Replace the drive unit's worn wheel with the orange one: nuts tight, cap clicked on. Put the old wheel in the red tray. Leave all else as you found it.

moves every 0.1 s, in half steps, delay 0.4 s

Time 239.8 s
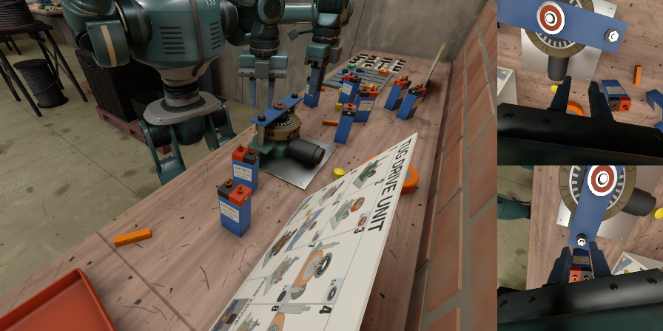C539 R510567390500600500599500488030e448472370 L548565413501600500559500581029e575523482

L493506513500540500500
L497502504500574500500
L500500500500588500500
L499500498500592500500
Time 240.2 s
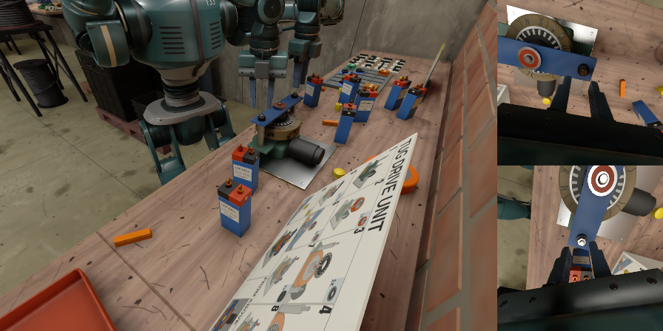C539 R510567390500600500599500488030e448472370 L540566427501600500560500580029e574522493

L500500500500592500500
L500500500500588500500e498494501
L500500500500554500500
L500500500500520500500
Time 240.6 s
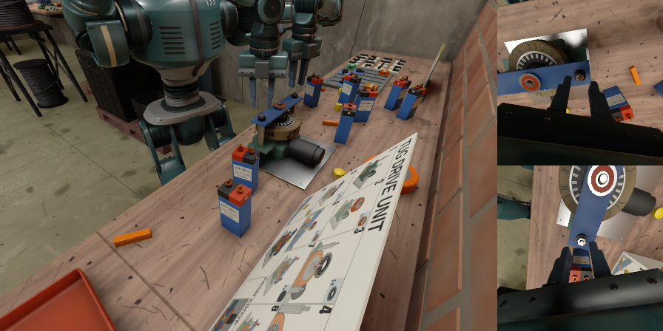C539 R510567390500600500599500488030e448472370 L539567429500600500589500545029e573523495

hold
hold
R500506500 L502506499
R502512499 L502512499499498498500
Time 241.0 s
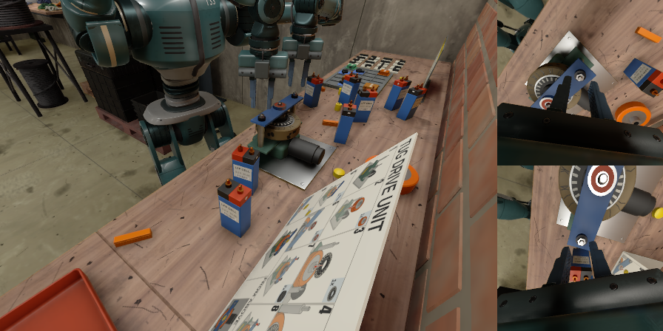C539 R510567390500600500599500488030e448472370 L539567429500600500599500489029e573523495

R503520501 L500518500
R503524501 L498524501502498499500
R503524501 L500524500
R502520499 L502520499
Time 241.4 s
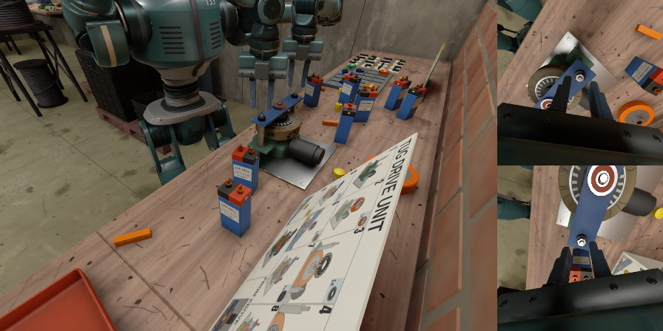C539 R510567390500600500599500488030e449472370 L539568428500600500599500488029e573523495

R502514499 L500514500
R500508500 L500508500
hold
hold
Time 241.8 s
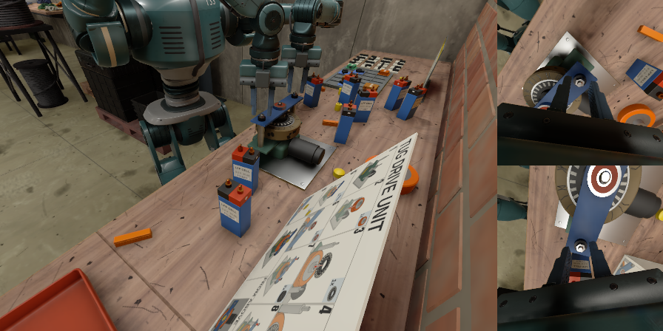C539 R511572390500600500599500488030e451474370 L539572428501600500599500489029e573524495

R501500502500500500470 L500500500500500500471
hold
R500500500
hold
